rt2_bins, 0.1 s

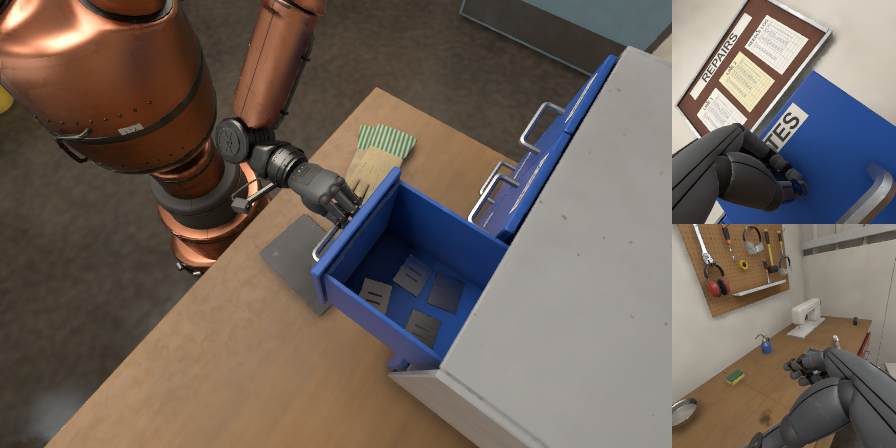R 536 -87 480, 42 72 -55, 86 -51 -1, 81, tips 13 -10 103, 18 89 104, 3 90 105, -11 90 102. L 508 449 330, 58 57 -59, -42 -41 -81, 0, tips 12 -28 105, 15 -36 101, 5 -36 62, -8 -34 55. Camera 699 406 793, -40 5 -92, 14 99 -1

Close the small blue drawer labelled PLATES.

0 129 128 128 128 128 128 0 128 128 128 128 128 128 128 128 128 128 128 128 138 137 128 128 128 128 255 128 128 128 128 126 128 128 128 128 128 128 128
